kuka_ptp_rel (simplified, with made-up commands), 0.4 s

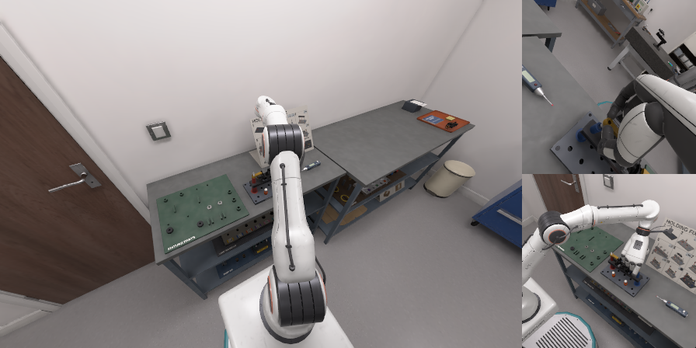R joints 23 45 61 -69 131 92, 566 -314 144, -1 5 -100, -96 -29 0, 5, tips 24 48 154, 26 85 156, 9 64 89, -15 60 80, -31 60 72. Torso joints 525. Base. Head -28 45. Camera 14 116 745, 63 -34 -70, -47 -88 0

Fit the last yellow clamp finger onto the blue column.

PTP_REL {A1 -0.03, A2 1.07, A3 0.91, A4 1.57, A5 -2.55, A6 1.74}
GRIP(0.0)
